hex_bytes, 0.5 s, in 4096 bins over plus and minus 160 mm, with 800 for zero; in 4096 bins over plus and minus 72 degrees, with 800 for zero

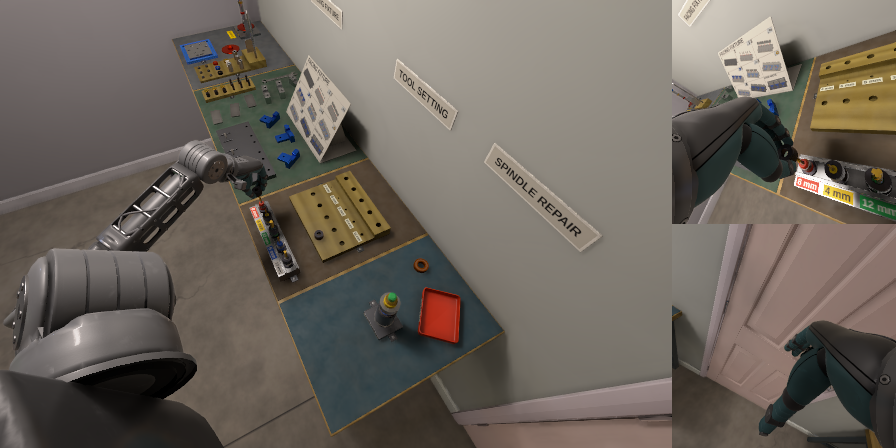R 345 297 -346, 0 100 0, 89 0 45, 96, tips 15 -12 123, 21 106 124, 4 106 125, -13 107 122. L -223 658 560, 0 100 0, -42 0 -91, 19, tips 15 -28 124, 24 -62 125, 7 -62 125, -10 -43 56. Base. Head 63 56. Camera 781, 0 83 56, 100 0 0

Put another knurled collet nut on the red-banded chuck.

8008008008008008000008008008008008008008008008008008008008077EB83B800800800F52800800800800800800800800800800800800800800800800800
